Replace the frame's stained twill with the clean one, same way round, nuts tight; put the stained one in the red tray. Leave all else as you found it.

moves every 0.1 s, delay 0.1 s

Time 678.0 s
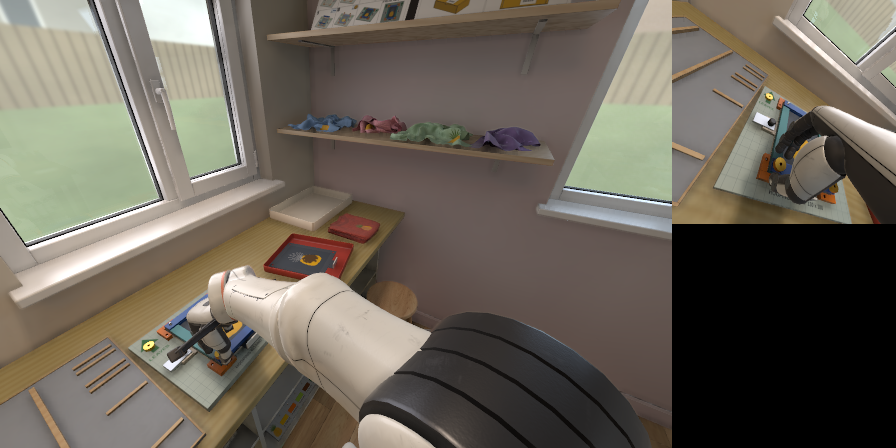C529 R426643352500600501418500558037t521537676i533595678m509595678r486557594l470555584e516536265

R501500501499481501500
R501500501500480501500
R500500501500480500500
R500500500499479500500
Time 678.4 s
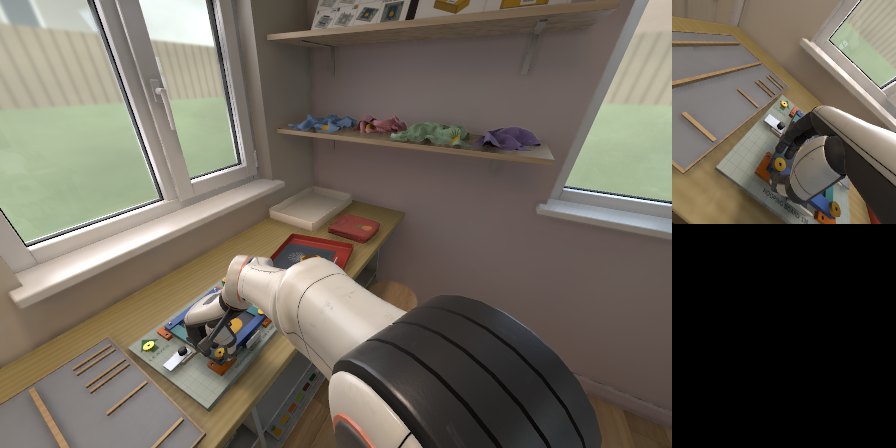C529 R426643352500600501405500531037t521537676i533595678m509595678r486557594l470555584e511536270

R501500500499473500500
R501500500499467500500
R500500500499462500500
R501501501499456500500
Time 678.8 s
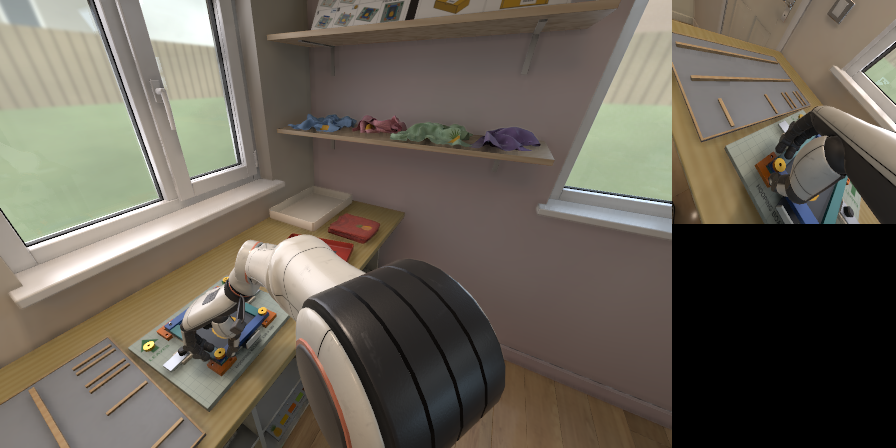C529 R426643352500600501400500495037t521537676i533595678m509595678r486557594l470555584e506535278

R501501501499452499500
R501501501499449499500
R501501500498453499500
R501501500498472498500
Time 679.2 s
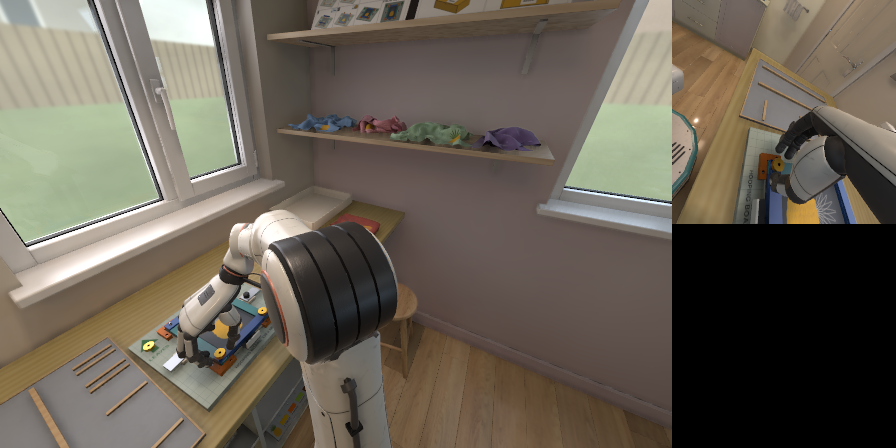C529 R426643352498600501435500424037t521537676i533595678m509595678r486557594l470555584e493540300

R501501500499491498500
hold
hold
R501500500t500503500i500497500m500496500
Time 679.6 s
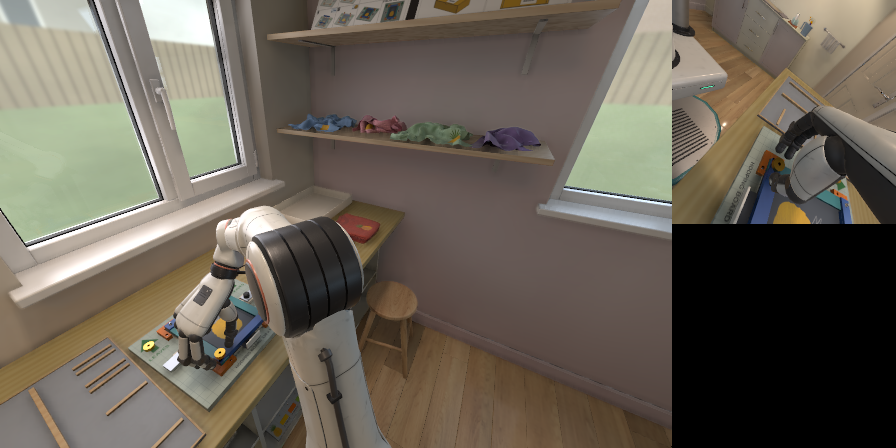C529 R426643352499600500448500415037t521537676i533595678m509595678r486557594l470555584e491541302

R501501499t500508500i500491500m500491500
Rt500511500i500488500m500488500
Rt500511500i500495500m500495500
R501500500t500498500i500495500m500495500
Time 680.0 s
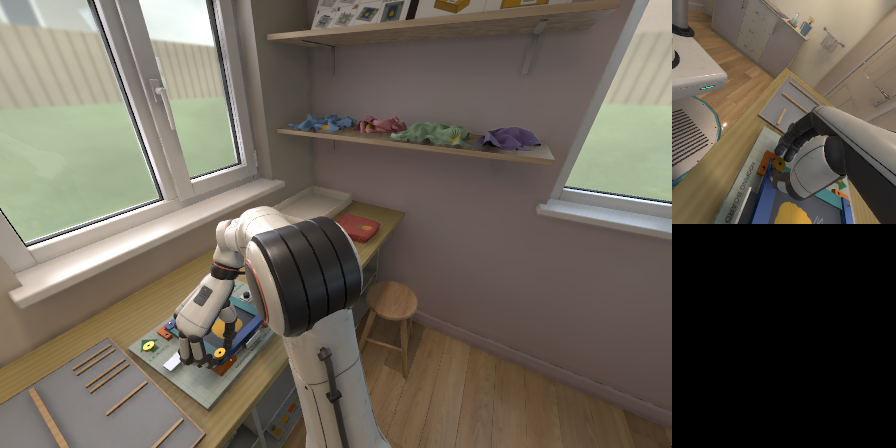C529 R426644352500600500447500415020t521545677i533586678m509585678r486557594l470555584e491541302

R501500500500504500500t500503499i500498499m500499499r500500499
R501500499500522500500t501509497i499494498m500495497r500500496l500501497
R501500500500542500500t502518495i499493497m500493496l501500496
R501499499500551500500r500500496l501501496
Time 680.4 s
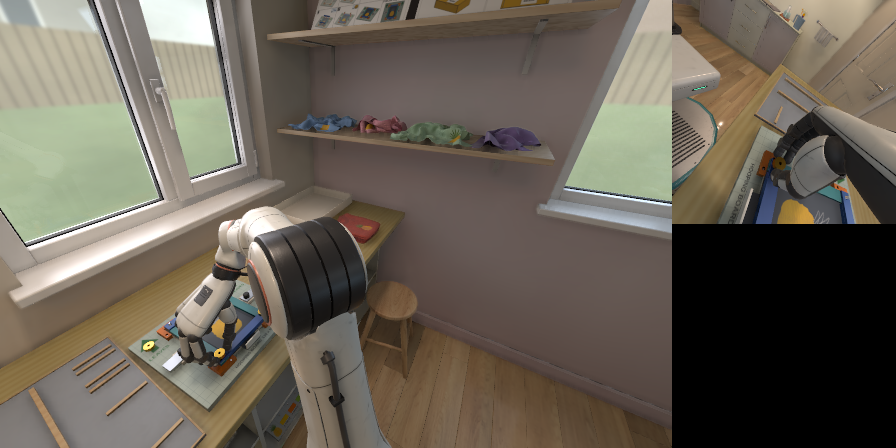C529 R426644352500600500436500423018t520545676i534584678m509584678r486557593l470555584e493540300

R501499499501552501500t503517495i498491497m500492497r500500496l501501496
R501498499502546501500r500500496
R502498499502539501500r499501496l500501497
R501498499502535501500r499501496l500501497
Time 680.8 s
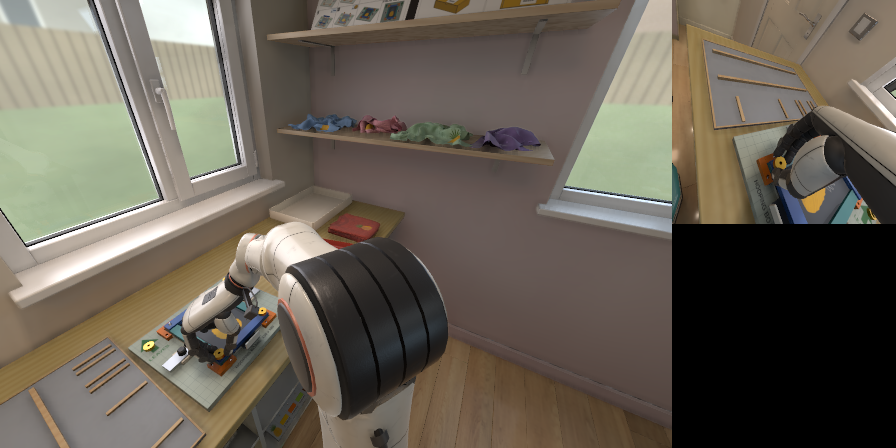C529 R426644352501600499401501487016t520547676i533584678m509584677r486557587l470557578e504535282

R501498499502529501500
R501498499502522501500t503517495r500501496l500501497
R500498500501519500500
R500499500501519500500l500501497
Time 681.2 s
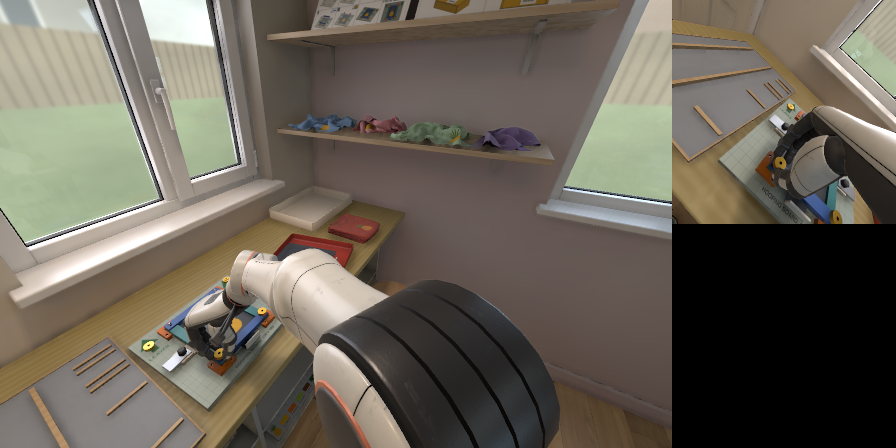C529 R427644352500600499405500531016t521547676i533584678m509584677r486558583l470558575e511536270

R500499499501518500500r500502498l500501498
R500498499501518500500
R500498499501517500500
R500498499501515500500t503517495r499502499
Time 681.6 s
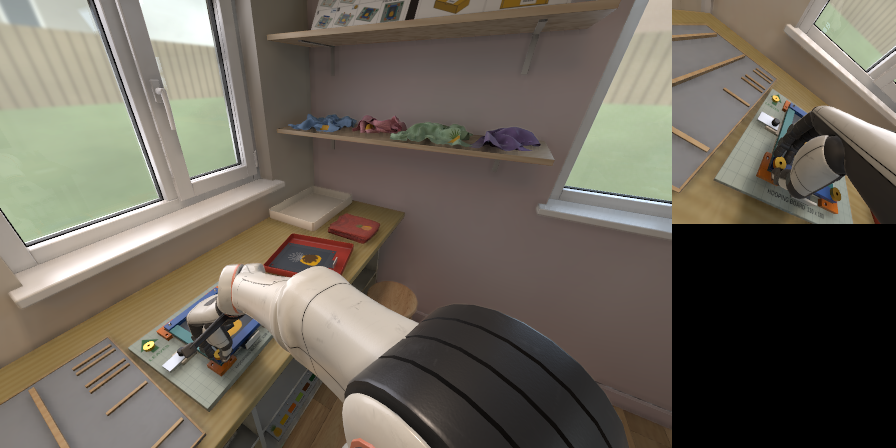C529 R427644352500600499418500557016t521547676i533584678m509583677r486560580l469559572e516536265

R500498500501515500500
R499498500500515499500
R499498499500515499500
R500499499501516500500
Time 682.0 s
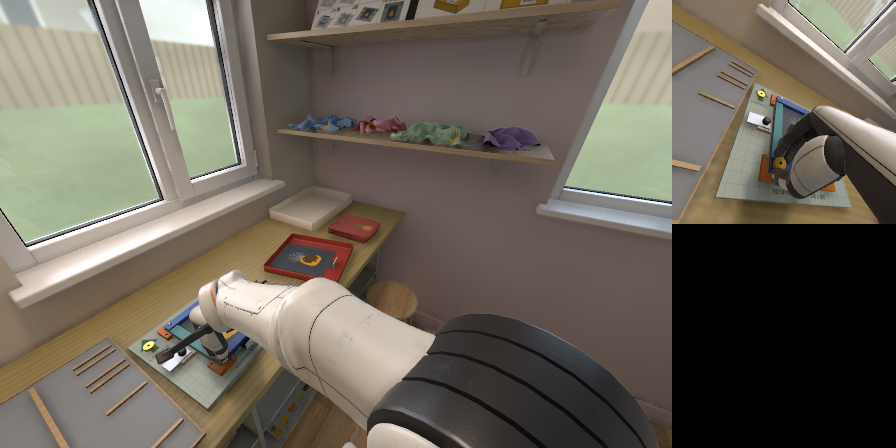C529 R426644352500600499435500576016t521547676i533584678m509584678r486561579l469559572e519537265

R500499499501517500500
R500499499500519499500
R500499500500522499500
R500499500500523499500
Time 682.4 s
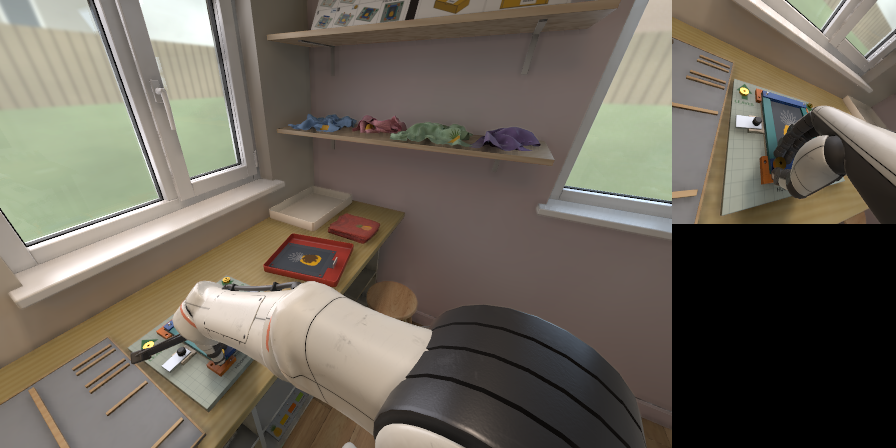C529 R427644352500600500459500591016t521547676i533584678m509584678r486561579l469559572e519536267

R499498500501523499500
R499499500501530499500
R500499500500541499500
R500499501500548499500
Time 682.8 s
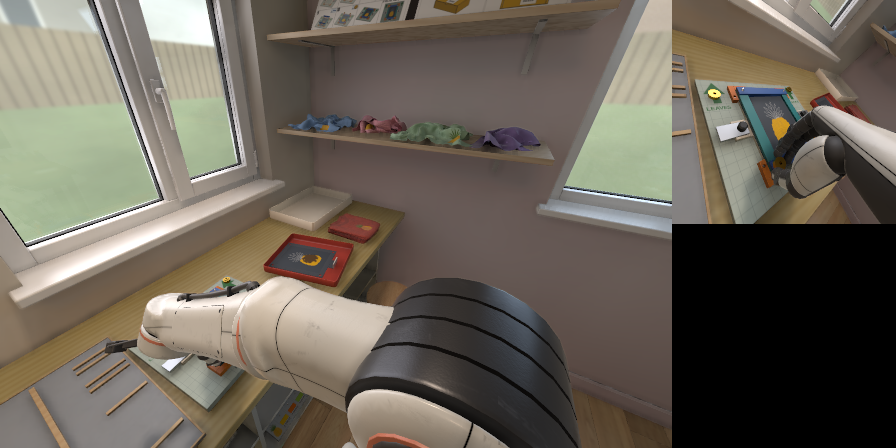C529 R426644352499600500493500600016t521547676i533584678m509584678r486561579l469559572e514536272

R500499501500551498500
R500499501499554498500t504517495
R500499500499554499500
R500500500499553499500
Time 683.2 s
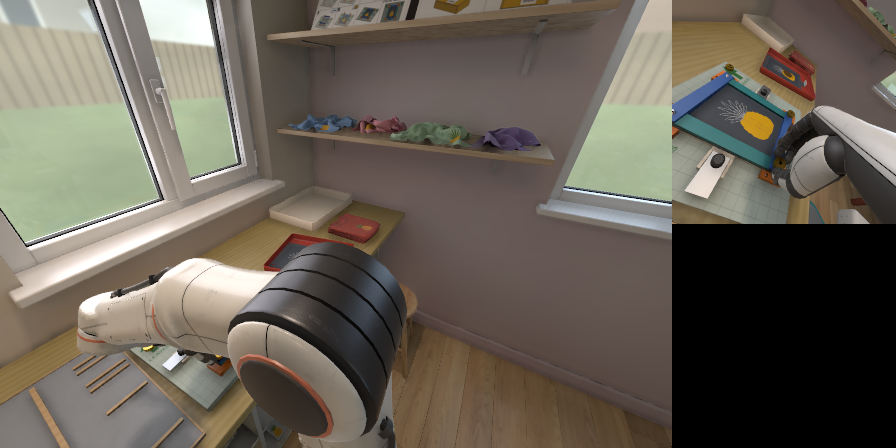C529 R427644352499600501572500569016t522547676i533584678m509583677r486561579l469559572e489538285

R500500500499553499500
R501500501499554499500
R501499500499554500500
R501499500498554500500
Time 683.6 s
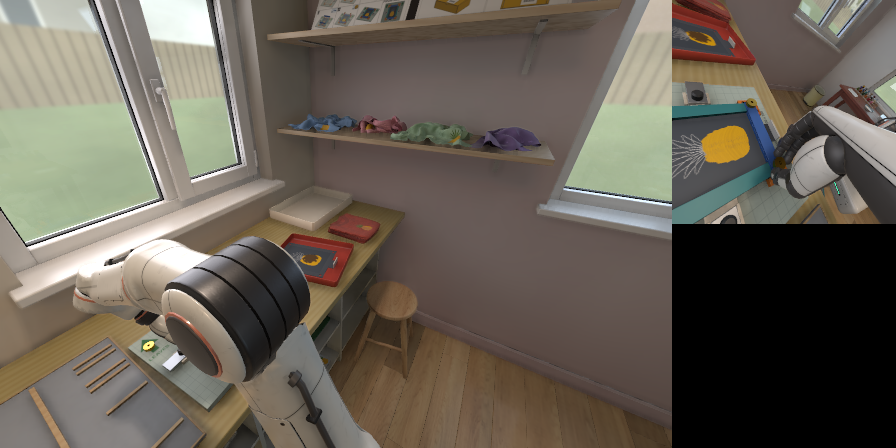C529 R427644352500600501600500496016t522547676i533584678m509583677r486561579l469559572e474545298

R501499500498554500500
R501499500499541501500
R502499500499520501500
hold
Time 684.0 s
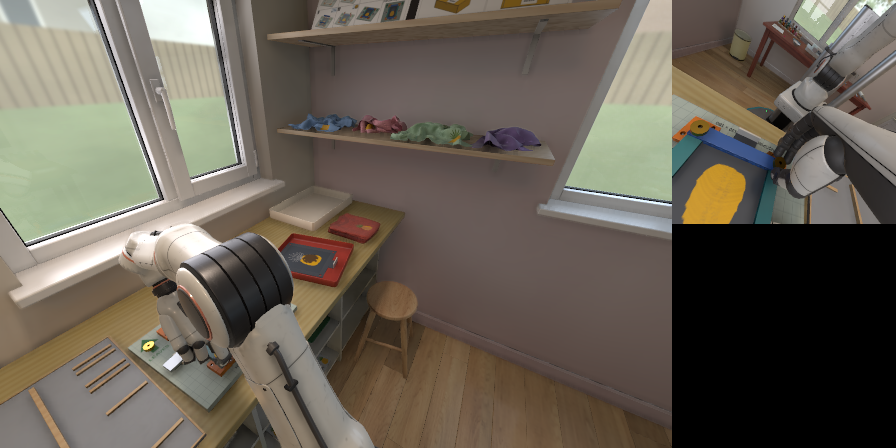C529 R426644352501600500577500437016t522547676i533584678m509583677r486561579l469559572e472548305

hold
Rt502513496i499493498m499495498
Rt500504499i500498499m500498499
Rt500499500i500501500m500501500
Rt500499500i500501500
Rt500498500i500502500m500502500
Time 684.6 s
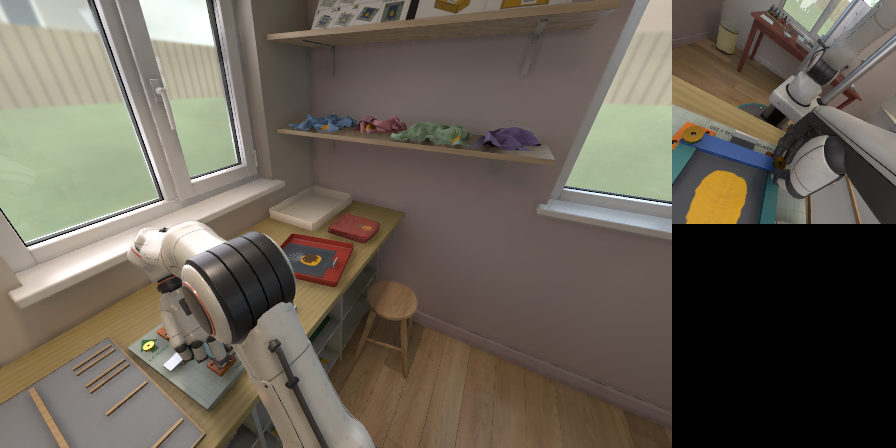C529 R427644352500600500575500433019t522545676i534585678m509584678r486561579l469559572e472548306

Rt500498500i500502500m500503500
Rt500494500i499507500m500508500r500499502l500499502
Rt500493500i500508500m500510500
Rt500495500i500507500r500497508l501497507
Rr500498506l501498504
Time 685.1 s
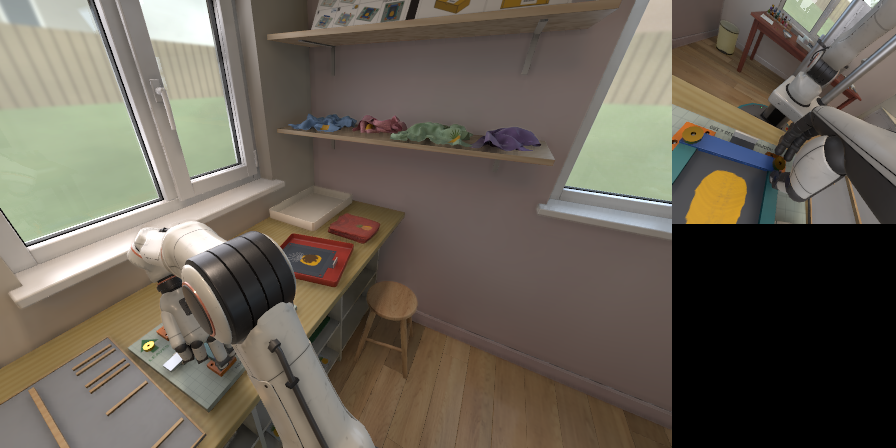C529 R427644352500600499575500433034t522538676i533593678m509594678r486560581l468558574e472548306

Rr500496506l501498508
Rr500498505
R501498499500499500500l501499506
R501498499500494500500r500500503
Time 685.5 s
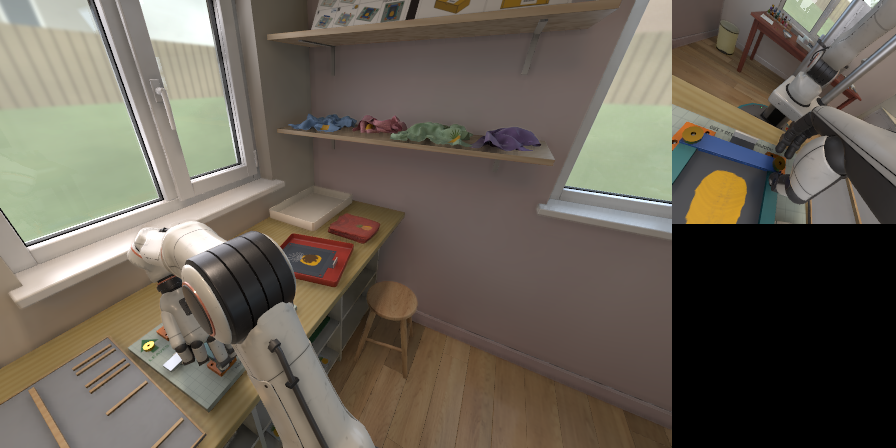C529 R427644352500600499575500434037t522537676i534595678m509596678r486556590l469556582e472548306

R501498500500486500500r500501502
R501498500500470500500r500501502
R501498499500456500500r500501502
R500499499501449500500
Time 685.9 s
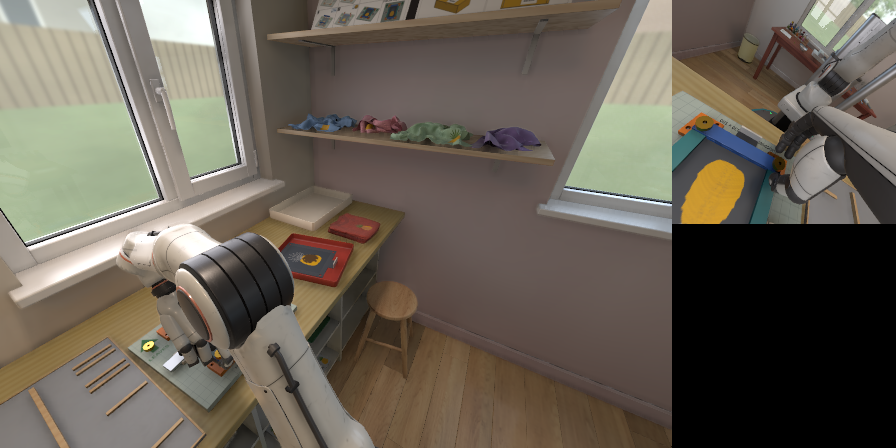C529 R427643352500600499593500462037t522537676i534595678m509596678r486557593l470555585e473546300

R500499500501448500500
R500498499500447500500
R501498499501448500500
R501498499501448500500
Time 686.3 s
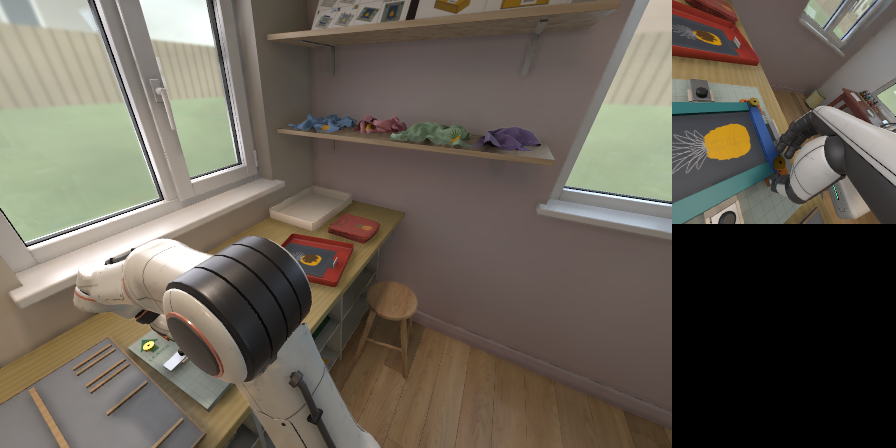C529 R426643352500600499592500540037t522537676i534595678m509596678r486557594l470555585e484539288

R501498499501448500500
R501499500501448501500
R501499499500448501500
R501498499500449501500
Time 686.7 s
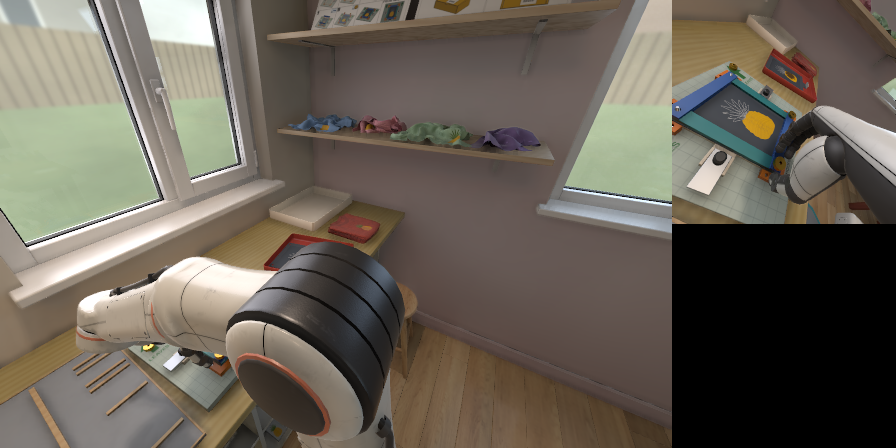C529 R426643352501600499536500593037t522537676i534595678m509596678r486557594l470555585e505535277

R501498499500452502500
R502499499501462502500
R501498500501474502500
R501499500500479502500
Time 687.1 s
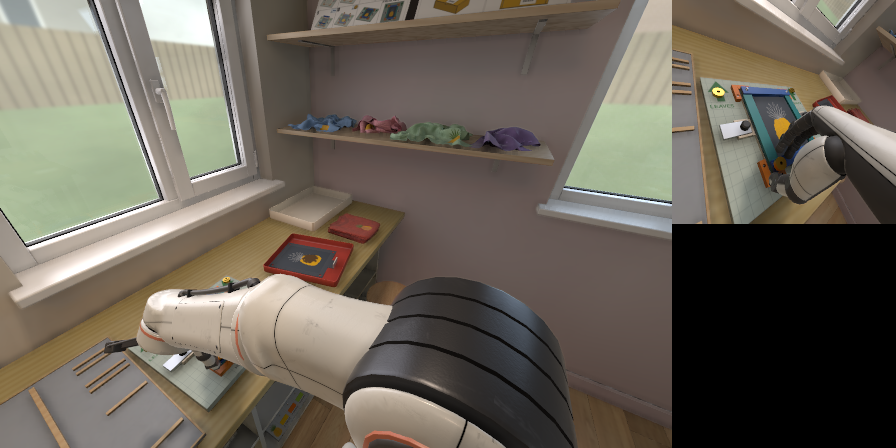C529 R426643351502600500472500596037t522537676i534595678m509596678r486557594l470555585e518536269

R501499501500480502500
R501499501500481501500
R501498501500482501500
R501499501500484501500
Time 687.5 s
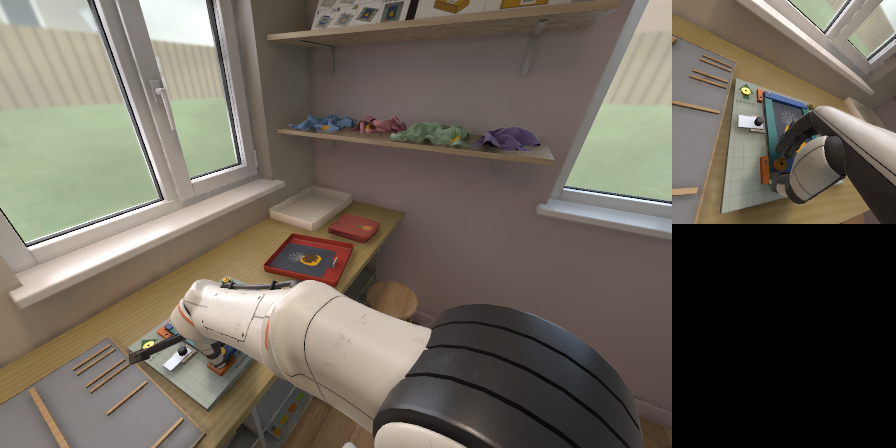C529 R426643351501600500444501583037t522537676i534595678m509596678r486557594l470555585e519537265

R501499501500485501500
R501500501500485501500
R501500501500485501500
R501500501499485500500
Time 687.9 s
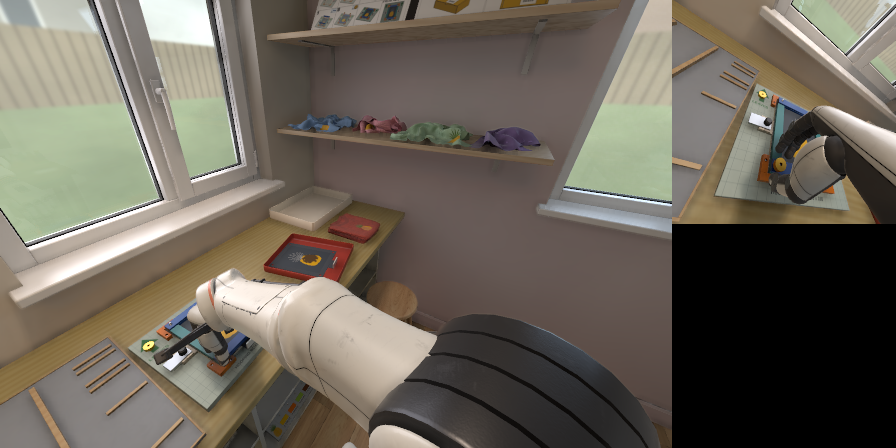C529 R426643352501600501428500569037t522537676i534595678m509596678r486557594l470555585e518537264

R501499501499484500500
R501499501500482501500
R501500500500481501500
R500500500499480500500
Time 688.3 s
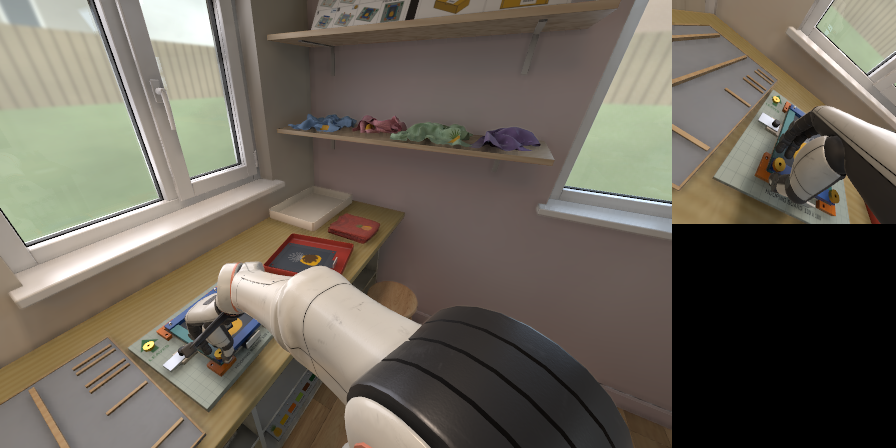C529 R427643352500600501411500546037t522537676i534595678m509596678r486557594l470555585e514536267

R500500501499480500500
R501500500499479500500
R501500500499473500500
R501500500499466500500
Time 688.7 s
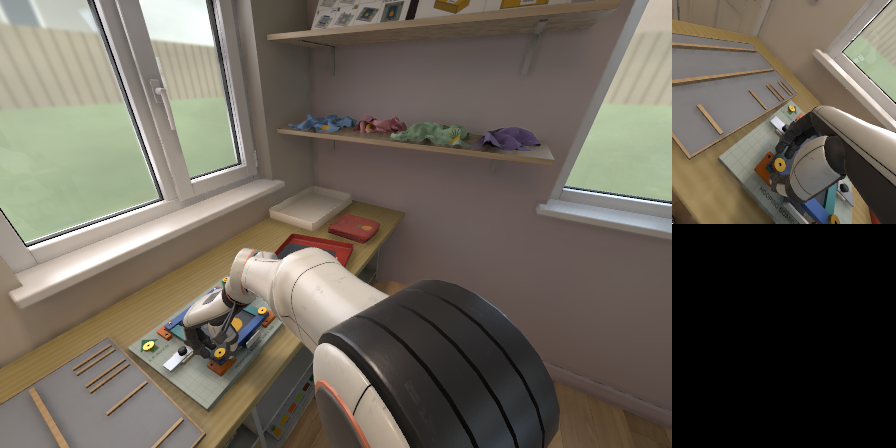C529 R426643352500600501401500514037t522537676i534595678m509596678r486557594l470555585e508535274

R501501501499462500500
R501501501499457500500
R500501500499452499500
R501501500499449499500
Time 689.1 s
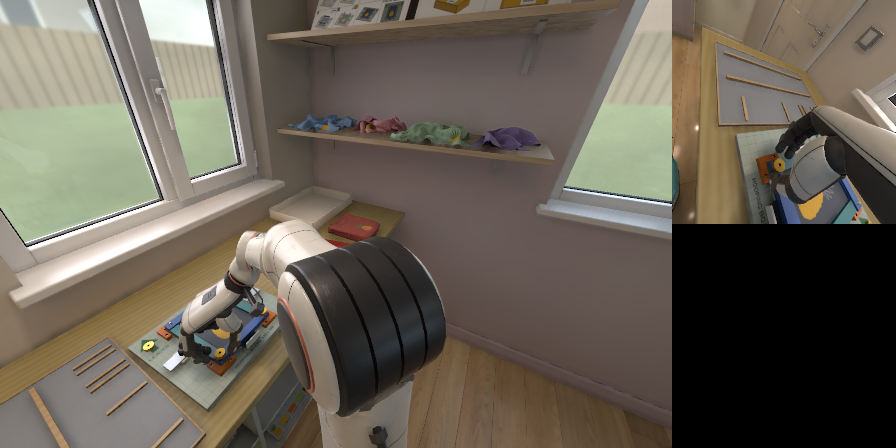C529 R426643352499600501411500455037t522537676i534595678m509596678r486557594l470555585e499537291

R501501500498452499500
R501501500498472498500
R501501500
hold
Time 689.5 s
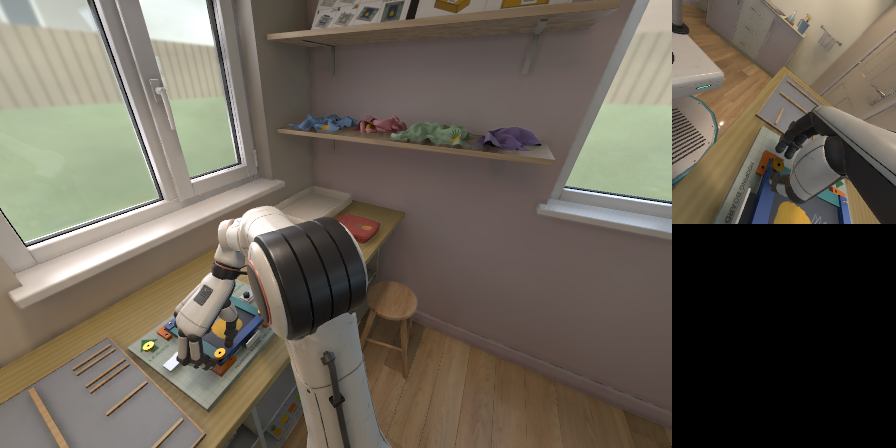C529 R426643351499600500447500415037t522537676i534595678m509596678r486557594l470555585e491541302

hold
R501500500500500500500t500503500i500497500m500497500
R501501500t500508500i500492500m500492500
Rt500511500i500489500m500489500
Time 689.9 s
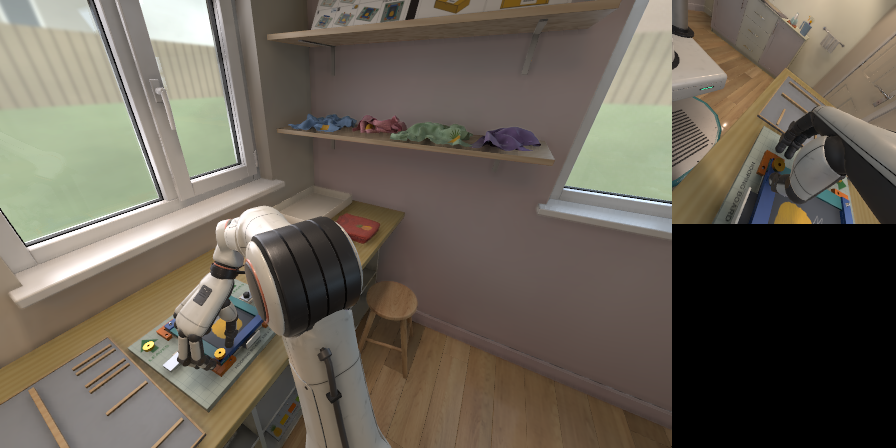C529 R426643352499600500447500415034t522539676i534594678m509594678r486557594l470555585e491541302

R501500499t499511500i500490500m500490500
Rt500502499i500500499m500500499r500500499l500500499
R501500499500503500500t501507497i499499498m500500498r500501496l501501497
R501500500500522500500t502514495i498496498m500497497r500500496l501501496
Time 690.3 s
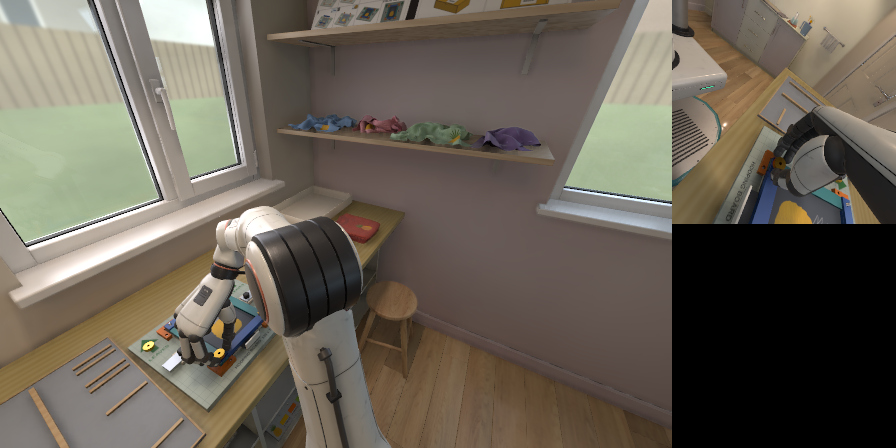C529 R426644352500600500447500415019t521545677i534586678m509586678r486557594l470555585e491541302

R501499500500543500500t502514495i499494498m500495497r500500496l501501496
R501498499500551501500t502514496i499492498m500493498r500500496l501501496
R501498499501551501500r500500496
R501498499502546501500r500501496l501501497
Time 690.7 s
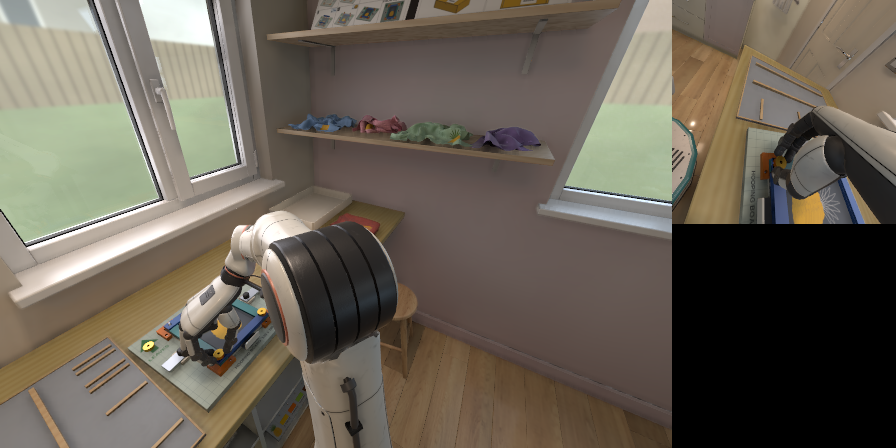C529 R426644352501600499408500462017t521548675i534586677m509586676r486557588l470557579e501536286

R501498499502539501500m499494498r500501496l500501497
R501498499502536501500r500501496l500501497
R500498499502529501500t502514496i499492498m499493497r499501496l500501497
R500498499502522500500
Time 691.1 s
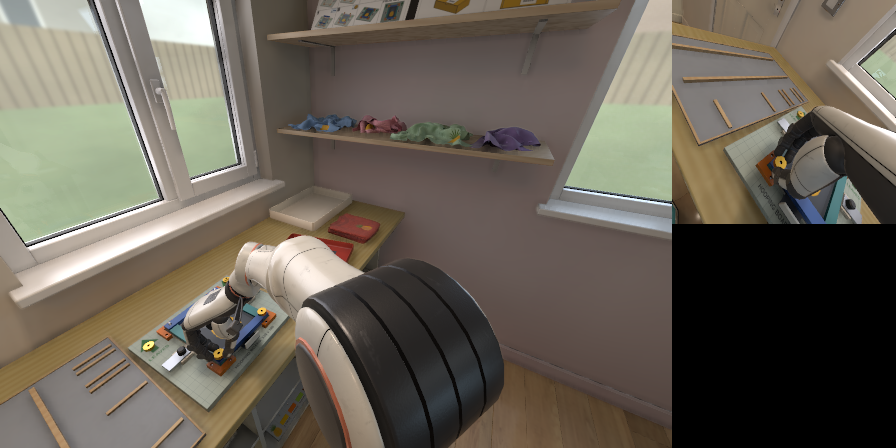C529 R426644352500600499401500514016t521548675i534586677m509585677r486558583l470558576e508535274

R500498500501519500500r499502498l500501498
R501499500501519500500
R501499500501519500500
R500498500501518500500t503515496r500502498l500500499
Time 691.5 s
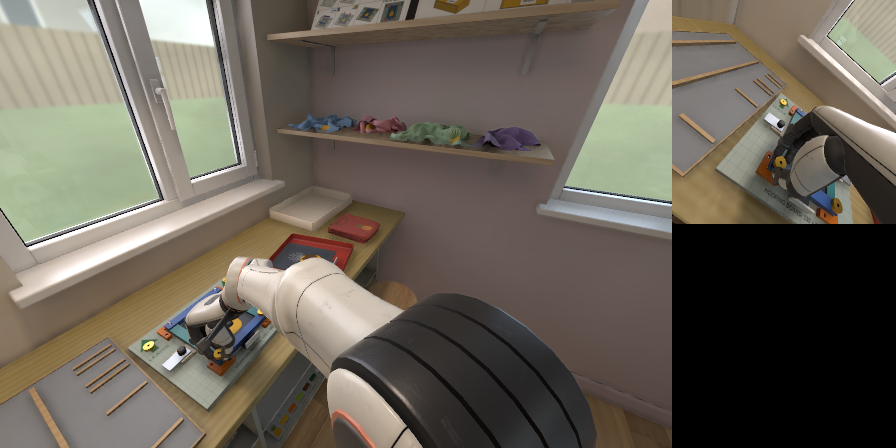C529 R427644352500600499411500545016t521548675i534585677m508585676r486560581l469559573e514536267

R500498500501516500500
R500498499501515500500
R500499499501515499500i498491498m500492498
R500499500500515499500
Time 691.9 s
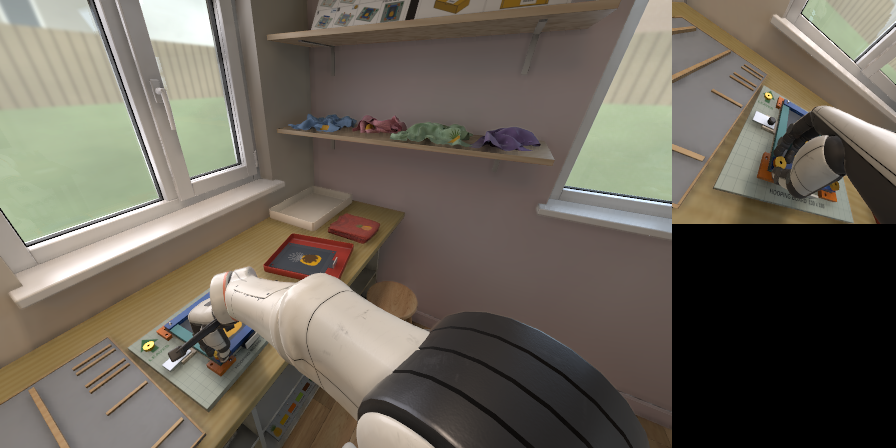C529 R427644352500600500427500568016t521548676i534585678m508585677r486561579l468559572e518537264

R500499500500515500500
R500499500500516500500
R500499499500517500500
R500499500500519499500
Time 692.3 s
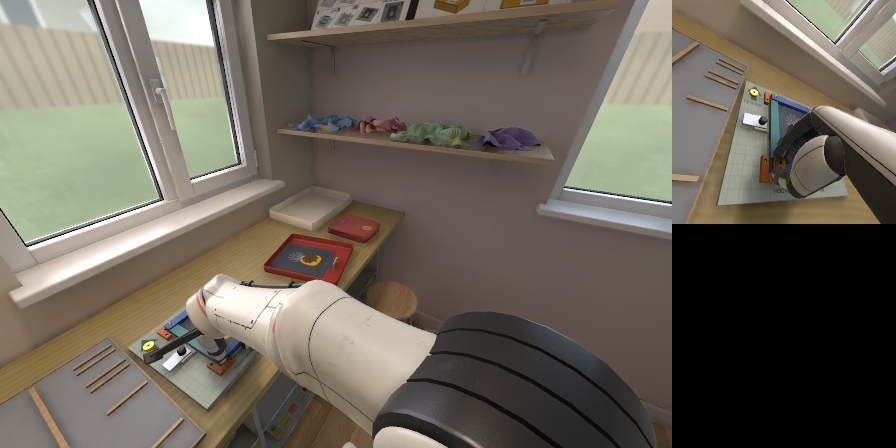C529 R426644352500600500443500582016t521548676i534585678m509584677r486561579l468559572e519537265

R500500500500522499500
R500500500500523499500
R500499500501523499500
R500499500500529499500
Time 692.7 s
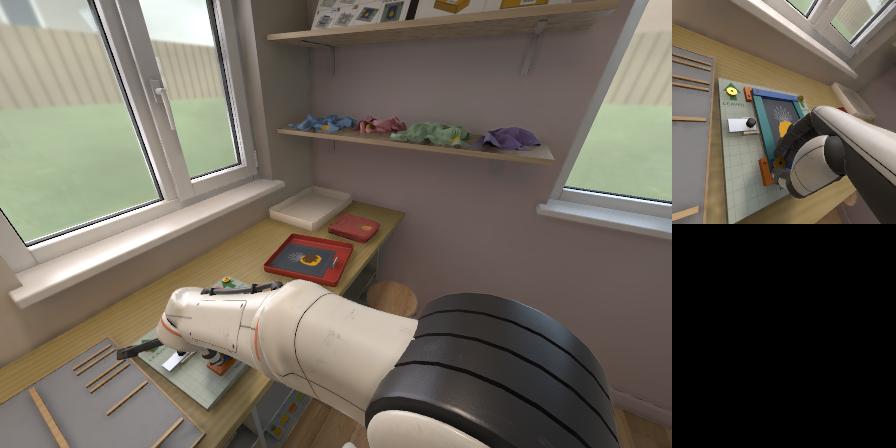C529 R426644352500600500471500596016t521547676i534585678m509584677r486561579l468559572e518536268

R500500500500540499500
R500500501500548499500
R500500501499552499500
R501500500499553499500
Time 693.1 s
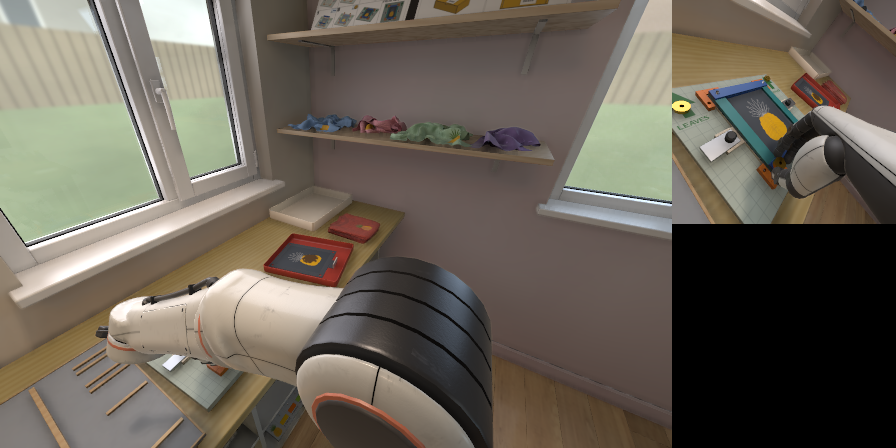C529 R426644352499600501527499596016t521547676i534585678m509584677r486561579l468559572e506535277

R501500499499553499500
R501500499498554499500t504516496i498492497m500492496
R501501499498554499500
R501501500498554499500
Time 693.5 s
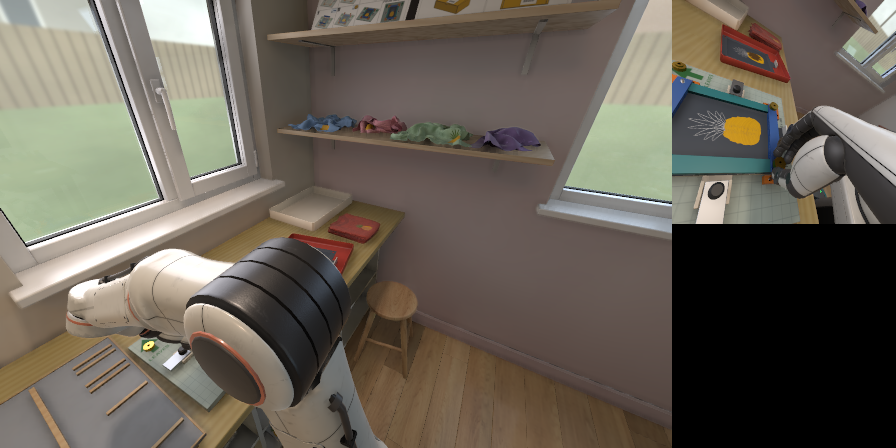C529 R427643352499600501593500538016t521547676i534585678m509584677r486561579l468559572e480541291

R501500499498554500500
R501500499498554500500
R501500499498553501500
R501500499498544501500
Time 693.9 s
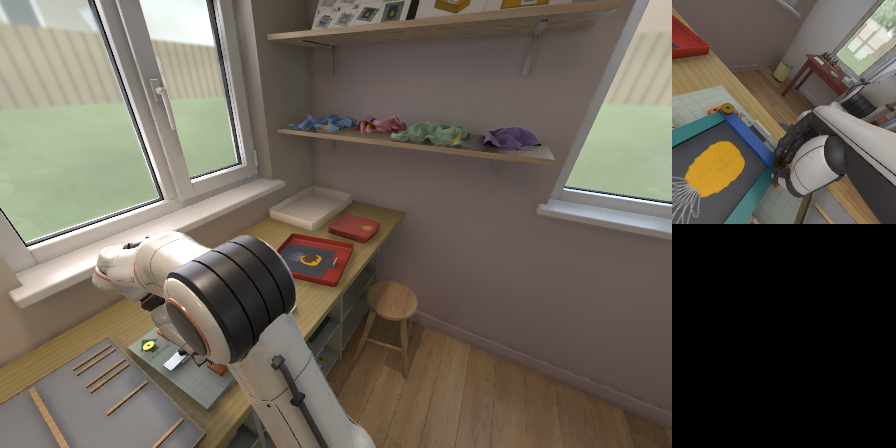C529 R427644352501600501591500459016t522547676i533585678m509584677r486561579l468559572e472547303

R501499499498523501500
hold
hold
Rt502513496i499494498m500494497
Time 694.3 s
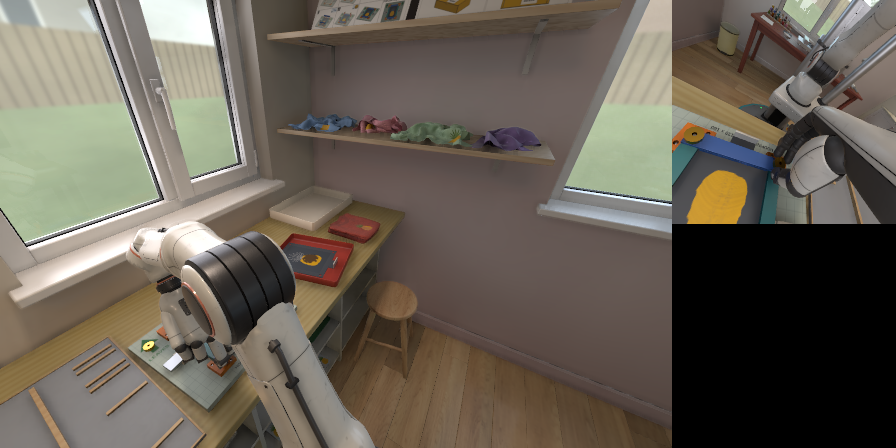C529 R427644352501600500575500434016t522547676i533585678m509584677r486561579l468559572e472548306

Rt501505499i500498499m500498499
Rt500499500i500501500m500501500
Rt500499500i500501500m500501500
Rt500499500i500502500m500502500
Rt500498500i500502500m500502500
Rt500495500i500505500m500505500r500499501l500499501
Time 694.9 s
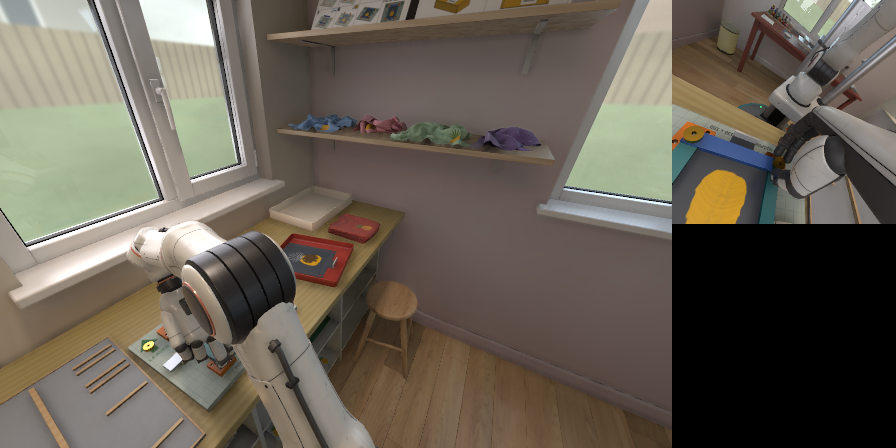C529 R426644352500600499575500434021t522544677i534587678m509586677r486561579l468559572e472548306

Rt500491499i500508500m500509500r500498506l501498505
Rt500494500m500508501r500498505l501498504
Rr500498509l501498508
Rr500499506l501499505
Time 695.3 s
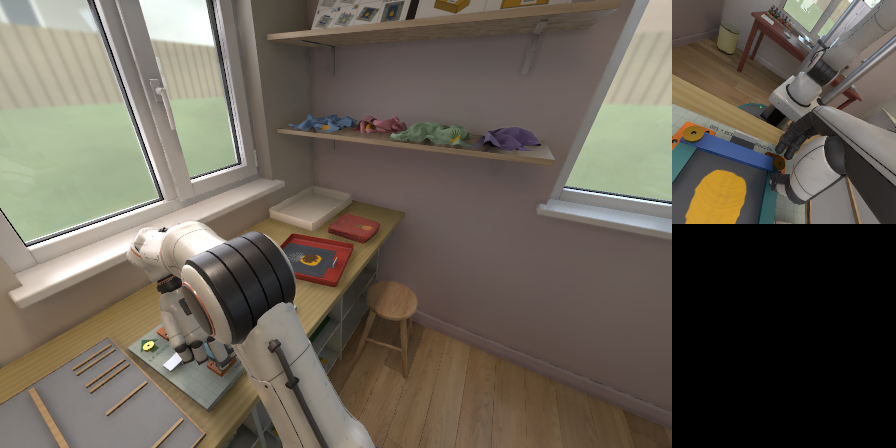C529 R426644352500600499575500434037t522537677i534595678m509595678r486559585l469557577e472548306

Rt500501500r500500505l500500504
Rr500500503l501500502
R501498500500495500500r500500503l501500502
R501498500500488500500l501500502
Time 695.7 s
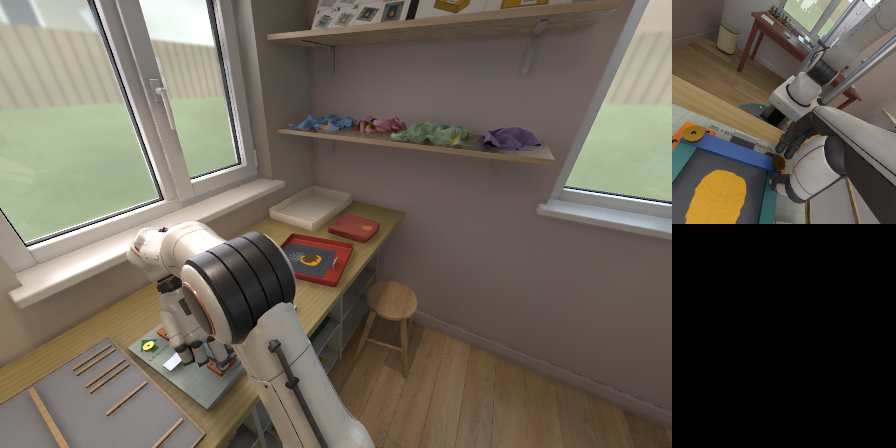C529 R426644352500600499577500436037t522537677i534595678m509595678r486558591l470556582e472548306

R501498499500472500500r500499502l500500502
R501499499500456500500l500499502
R500498499501449500500r500499501
R500498499501448500500
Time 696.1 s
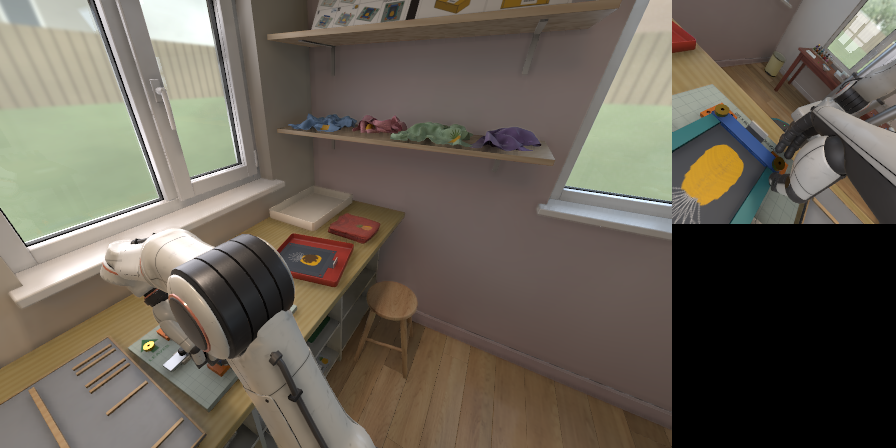C529 R427643352500600499599500489037t522537677i534595678m509595678r486557593l469555585e474545298

R501499500501448500500
R501499500501448500500
R501498499501448500500
R501498499501448500500
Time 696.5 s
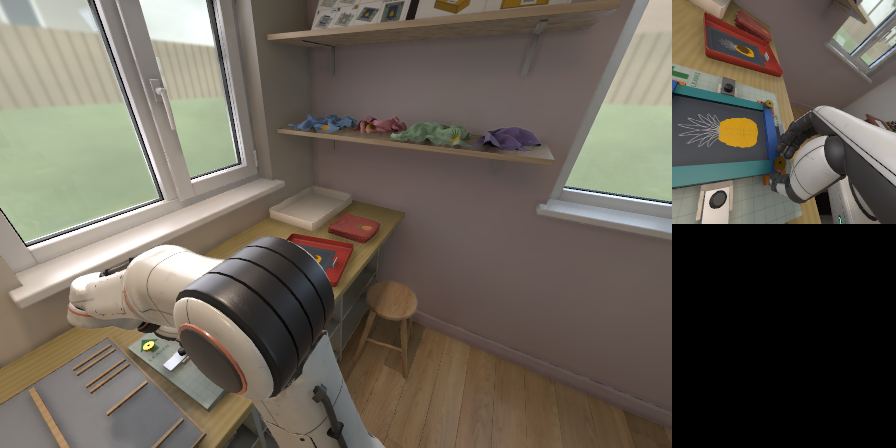C529 R427643352500600499578500563037t522537677i534595678m509595678r486557594l469555585e488538286

R501498499500447500500
R501498499500448501500
R501499499500449502500
R501499499501450502500
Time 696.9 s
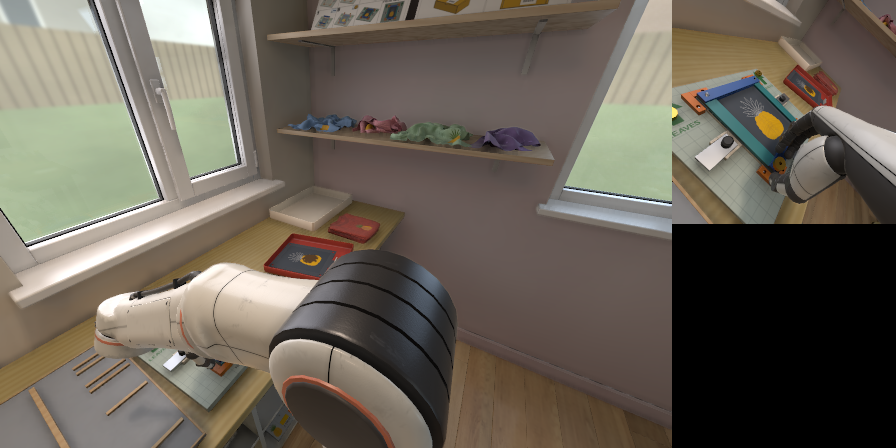C529 R426644352501600499509501600037t522537677i534595678m509595678r486557594l469555585e510535275

R501498500501461502500
R501498500501473502500
R501499500500479501500
R501499500500480501500
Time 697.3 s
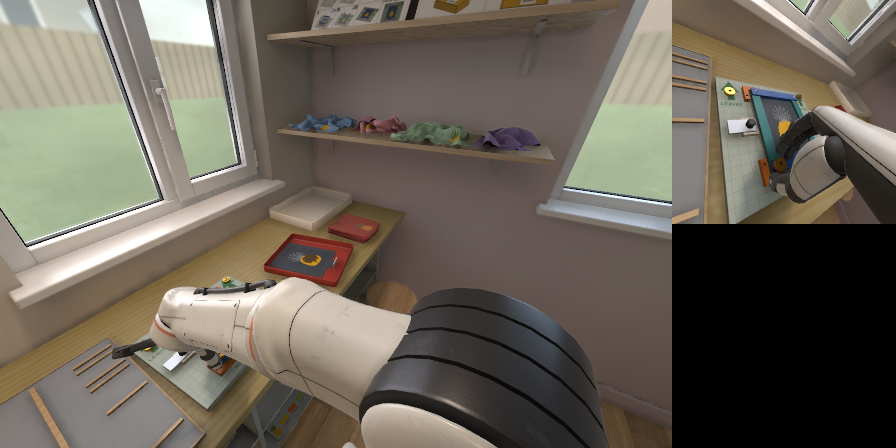C529 R426643351501600500462501592037t522537677i534595678m509595678r486557594l469555585e519536268

R501499501500480502500
R501499501500482502500
R501498502500484501500
R501499501500484501500
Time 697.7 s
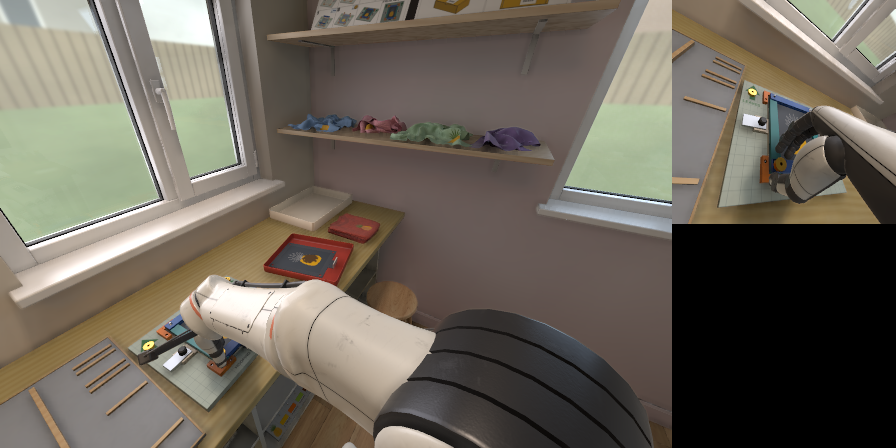C529 R426643351501600500437500578037t522537677i534595678m509595678r486557594l469555585e519537265

R501499501500485501500
R501499501500485501500
R501500501499485501500
R501500501499484500500
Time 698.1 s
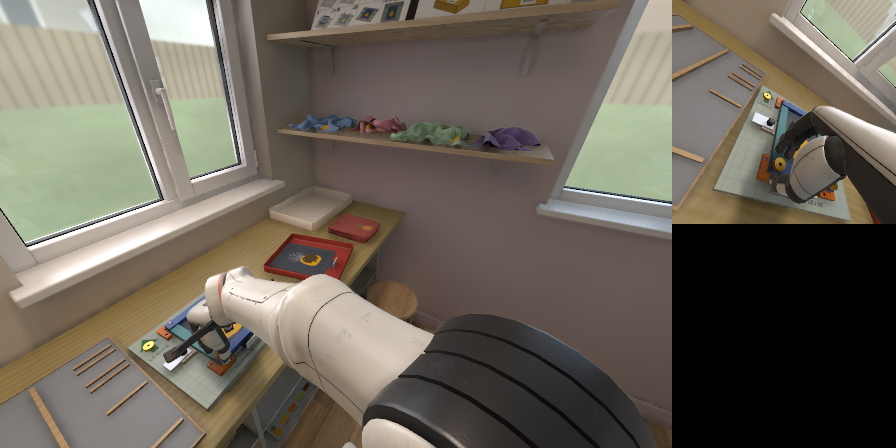C529 R426643352500600501422500563037t522537677i534595678m509595678r486557594l469555585e518537264

R501499501500482500500
R500500500500481501500
R500500500499481501500
R500500501499480500500
